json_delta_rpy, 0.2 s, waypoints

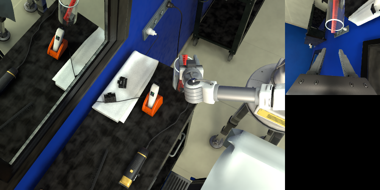R 400 207 299, 43 -75 -51, 87 50 0, 44. Camera 156 867 1321, 27 -38 -88, -86 -51 -5

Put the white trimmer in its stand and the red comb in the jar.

{"done": true}
